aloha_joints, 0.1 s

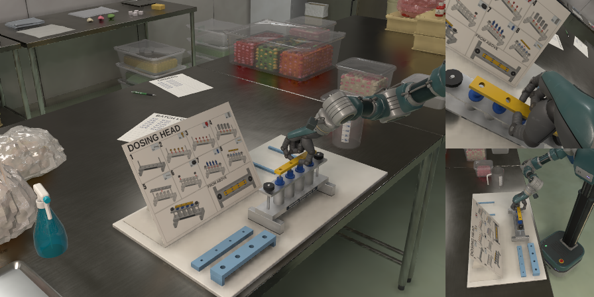R joints 38 40 -52 120 18 -100 84, 509 -129 161, 6 9 -99, 87 -49 0, 9, tips 18 29 107, 18 62 108, 6 45 62, -10 43 56, -21 41 51. Torso joints 777. Base. Camera 412 1161 861, 21 -87 -45, -97 -23 -1
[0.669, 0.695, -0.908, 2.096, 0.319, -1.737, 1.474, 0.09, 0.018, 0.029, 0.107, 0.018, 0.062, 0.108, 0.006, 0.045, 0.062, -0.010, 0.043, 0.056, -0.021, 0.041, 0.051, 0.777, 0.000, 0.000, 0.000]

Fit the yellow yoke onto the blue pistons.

[0.662, 0.693, -0.913, 2.088, 0.311, -1.726, 1.476, 0.00, 0.017, 0.032, 0.106, 0.019, 0.056, 0.105, 0.006, 0.045, 0.062, -0.010, 0.043, 0.056, -0.021, 0.041, 0.051, 0.777, 0.000, 0.000, 0.000]
